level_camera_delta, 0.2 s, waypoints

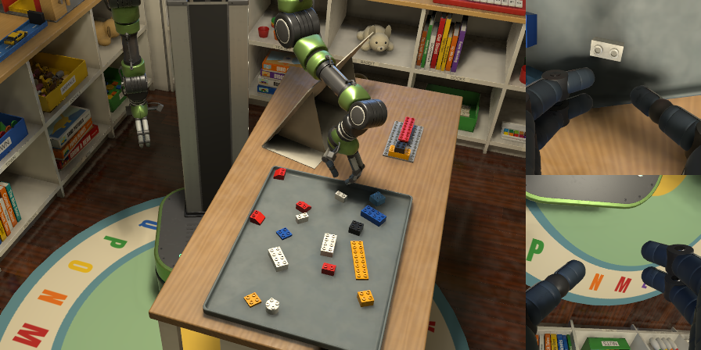R -410 1362 1764, 10 92 -37, 23 -39 -89, 45, tips 0 -32 145, 12 30 147, -12 30 147. L 238 1135 1318, 8 99 -7, -81 10 58, 29, tips 0 22 143, 12 -23 145, -12 -24 145. Base. Camera 1989, 1 65 76, 100 -1 0

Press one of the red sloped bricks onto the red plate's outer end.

R500500500500500500501t500499500i500500500m500500500 L433502458506510507517t500510502i500492501m500492501
